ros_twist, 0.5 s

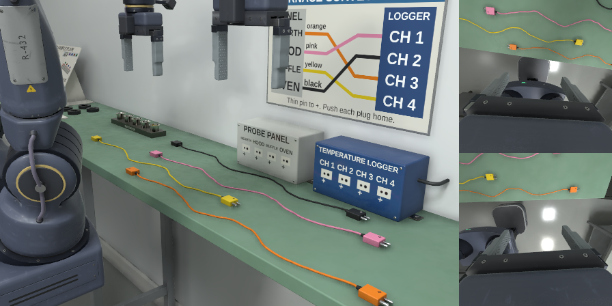R 297 -421 320, 0 0 -100, 0 -100 0, 110. L 377 -5 293, 0 0 -100, 0 -100 0, 110. Base. Camera -193 -902 406, 66 70 -29, 73 -68 0

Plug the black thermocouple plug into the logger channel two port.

right_twist: {linear: {x: 0.000, y: 0.000, z: 0.000}, angular: {x: 0.00, y: 0.00, z: 0.00}}
right_gripper: {position: 0.110}
left_twist: {linear: {x: 0.000, y: 0.000, z: 0.000}, angular: {x: 0.00, y: 0.00, z: 0.00}}
left_gripper: {position: 0.110}
cmd_vel: {linear: {x: 0.020, y: -0.108}, angular: {z: -0.107}}
